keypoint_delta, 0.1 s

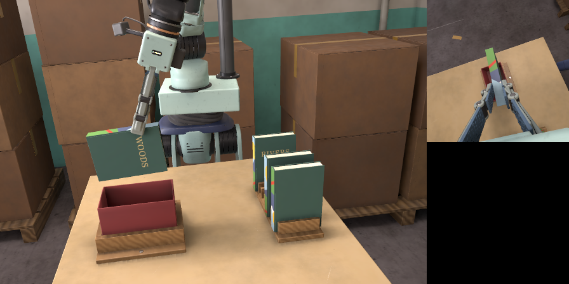R -164 254 755, -35 94 -3, -7 0 100, 21. Base. Camera 516, -2 38 93, 100 6 0

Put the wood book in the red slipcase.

R509500470502500515502500472 B500500500
